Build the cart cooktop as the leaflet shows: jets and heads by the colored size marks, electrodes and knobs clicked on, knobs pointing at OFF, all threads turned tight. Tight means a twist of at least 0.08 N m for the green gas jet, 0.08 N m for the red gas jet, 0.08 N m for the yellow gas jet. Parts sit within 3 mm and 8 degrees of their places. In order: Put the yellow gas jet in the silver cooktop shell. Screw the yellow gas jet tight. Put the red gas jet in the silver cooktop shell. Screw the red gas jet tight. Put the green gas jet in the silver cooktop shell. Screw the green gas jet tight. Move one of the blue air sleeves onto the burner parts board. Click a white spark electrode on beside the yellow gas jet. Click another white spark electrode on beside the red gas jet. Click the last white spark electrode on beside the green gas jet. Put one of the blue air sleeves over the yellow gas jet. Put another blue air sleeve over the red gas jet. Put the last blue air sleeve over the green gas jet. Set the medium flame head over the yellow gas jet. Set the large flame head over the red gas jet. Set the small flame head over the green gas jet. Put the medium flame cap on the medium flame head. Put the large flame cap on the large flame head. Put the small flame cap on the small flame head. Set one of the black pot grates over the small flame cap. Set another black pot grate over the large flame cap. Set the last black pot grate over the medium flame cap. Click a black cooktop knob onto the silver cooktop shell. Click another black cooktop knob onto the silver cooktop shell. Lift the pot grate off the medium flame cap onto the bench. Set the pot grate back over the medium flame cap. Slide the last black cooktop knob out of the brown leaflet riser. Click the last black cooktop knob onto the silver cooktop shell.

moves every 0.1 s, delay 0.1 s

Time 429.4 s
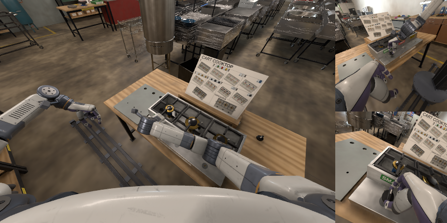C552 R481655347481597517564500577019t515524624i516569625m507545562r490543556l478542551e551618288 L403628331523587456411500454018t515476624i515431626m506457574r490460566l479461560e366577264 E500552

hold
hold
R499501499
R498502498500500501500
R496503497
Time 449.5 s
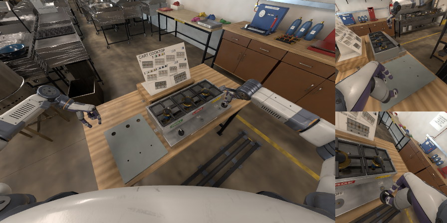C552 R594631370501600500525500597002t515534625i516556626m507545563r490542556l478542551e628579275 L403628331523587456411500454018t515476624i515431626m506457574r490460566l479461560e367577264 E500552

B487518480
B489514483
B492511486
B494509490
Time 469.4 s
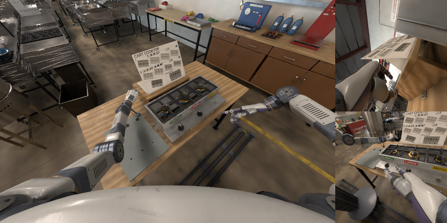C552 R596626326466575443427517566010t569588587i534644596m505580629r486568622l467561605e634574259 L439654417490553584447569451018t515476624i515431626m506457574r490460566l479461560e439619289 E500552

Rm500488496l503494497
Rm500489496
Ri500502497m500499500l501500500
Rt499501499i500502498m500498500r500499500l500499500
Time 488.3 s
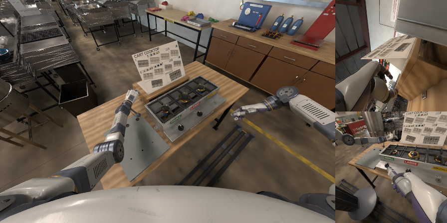C552 R596626326466575443427517566000t564596580i523560589m504561594r487556589l470552577e634574259 L439654417490553584447569451018t515476624i515431626m506457574r490460566l479461560e439619289 E500552

Ri500494490m500493488r500494489l500496491
Ri500494489m500493488r500494488l500496491
Ri500495489m500494488r500495488l500497491
Ri500500501m500500501r500500501l500500501
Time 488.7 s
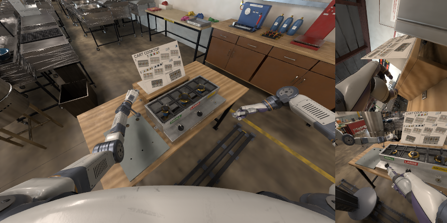C552 R596626326466575443427517566000t564596580i522552576m505552580r488549575l471547565e634574259 L439654417490553584447569451018t515476624i515431626m506457574r490460566l479461560e439619289 E500552

Ri500500501m500500501r500500501l500500501
Rt498501499i500500501m500500501r500500501l500500501
Ri500500499m500500499r501500500l501500500
Rt497502499r500500499l501500500
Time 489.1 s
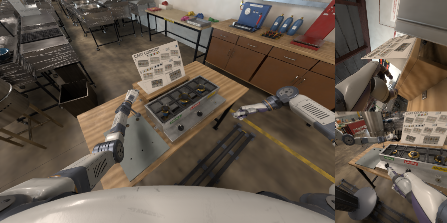C552 R596626326466575443427517566000t563596580i522550573m505550577r488547572l471545563e634574259 L439654417490553584447569451018t515476624i515431626m506457574r490460566l479461560e439619289 E500552

Rt495502499i500500499m500500499l500501500
Rt495502499i500500499m500500499l499500500
Rr500500499l499500499
Rt497501499i500500499m500500499r500500499
Rt497501500r500500499
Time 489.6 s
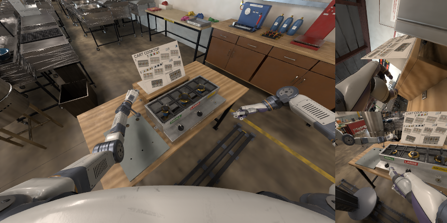C552 R596626326466575443427517566000t556599578i522550572m505550575r488547571l471546563e634574259 L439654417490553584447569451018t515476624i515431626m506457574r490460566l479461560e439619289 E500552

Ri500500499m500500499r500500499
Ri500500499m500500499r500500499
Rt499500500i500500499m500500499r500500499
Ri500500499m500500499r500500499
Ri500500499m500500499r500500499
Ri500500499m500500499r500500499
Ri500500499m500500499r500500499
Ri500500499m500500499r500500499
Ri500500499m500500499r500500499
Ri500500499m500500499r500500499
Ri500500499m500500499r500500499
Ri500500499m500500499r500500499
Ri500500499m500500499r500500499
Ri500500499m500500499r500500499
Ri500500499m500500499r500500499
Ri500500499m500500499r500500499
Ri500500499m500500499r500500499
Rm500500499r500500499
Ri500500499m500500499r500500499
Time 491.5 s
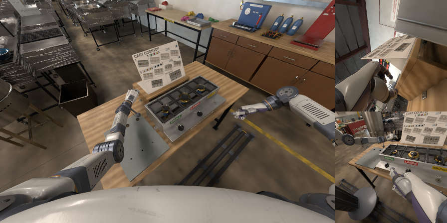C552 R596626326466575443427517566000t554600578i522550567m505551570r488547566l471546562e634574259 L439654417490553584447569451018t515476624i515431626m506457574r490460566l479461560e439619289 E500552

Rm500500499r500500499
Ri500500499m500500499r500500499
Rm500500499r500500499
Ri500500499m500500499r500500499
Rm500500499r500500499
Ri500500499m500500499
Rm500500499r500500499
Ri500500499m500500499
Rm500500499r500500499
Ri500500499m500500499r500500499
Rm500500499
Ri500500499m500500499r500500499
Rm500500499
Rm500500499r500500499
Ri500500499m500500499
Rm500500499r500500499
Rm500500499
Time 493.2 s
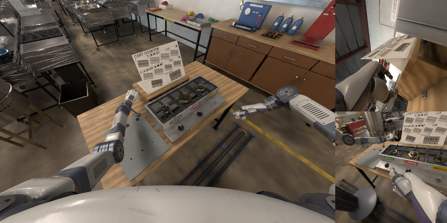C552 R596626326466575443427517566000t554600578i522550563m505550565r488547561l471546562e634574259 L439654417490553584447569451018t515476624i515431626m506457574r490460566l479461560e439619289 E500552

Rm500500499r500500499
Ri500500499m500500499
Rm500500499r500500499
Rm500500499 L504495496
Rm500500499r500500499 L510489492
Ri500500499m500500499 L516486490
R500500499m500500499r500500499 L519486492
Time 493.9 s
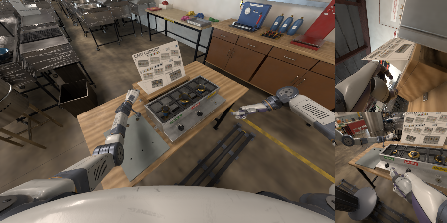C552 R596626326466575443427517566000t554600578i522549562m505550564r488547560l471546562e634574259 L441653416490553584447569450018t515476624i515431626m506457574r490460566l479461560e439621286 E500552

Rm500500499 L520490497
Rm500500499 L518495502
Ri501500499m500500499r500500499 L512498503
Rm500500499 L505500502
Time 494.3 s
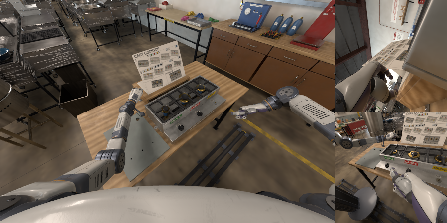C552 R596626326466575443427517566000t554600578i522549562m505549564r488546559l471546562e634574259 L449648414490553584447569450018t515476624i515431626m506457574r490460566l479461560e441624283 E500552

Rm500500499
Ri500500499m500500499r500500499
Rm500500499
Rm500500499
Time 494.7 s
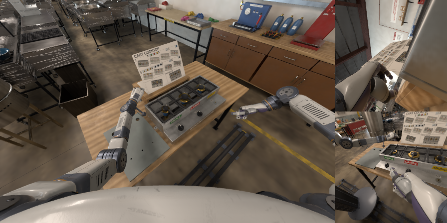C552 R596626326466575443427517566000t554600578i523549561m505549563r488546559l471546562e634574259 L450648415490553584447569451018t515476624i515431626m506457574r490460566l479461560e443623283 E500552

Ri500500499m500500499r500500499 L500500501500501501500
Rm500500499
Rm500500499 L500500501
Ri500500499m500500499r500500499
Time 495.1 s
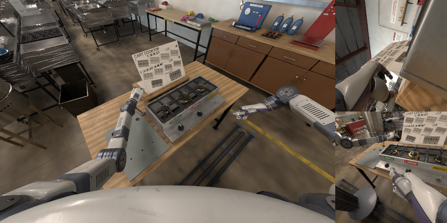C552 R596626326466575443427517566000t554600578i523548560m505548562r488545558l471546562e634574259 L450648415490552585446569451018t515476624i515431626m506457574r490460566l479461560e442623283 E500552

Rm500500499 L501500501
Rm500500499
Ri500500499m500500499r500500499 L501500501
Rm500500499 L501500501
Rm500500499
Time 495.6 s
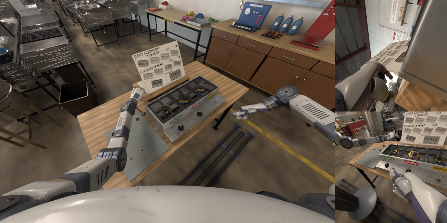C552 R596626326466575443427517566000t554600578i523548560m505548561r488545557l471546562e634574259 L450648415490552585446569451018t515476624i515431626m506457574r490460566l479461560e442623284 E500552

Ri500500499m500500499r500500499 L501500501
Rm500500499 L501500501
L502500501
Ri500500499m500500499r500500499
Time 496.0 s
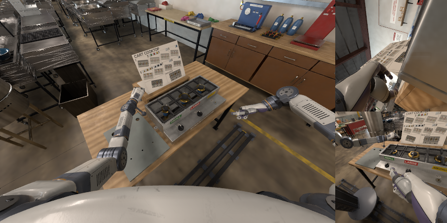C552 R596626326466575443427517566000t554600578i523547559m505547561r488545557l471546562e634574259 L451648416490552585446569451018t515476624i515431626m506457574r490460566l479461560e443622284 E500552

hold
Rm500500499 L501500501
Ri500500499r500500499
Rm500500499 L501500501
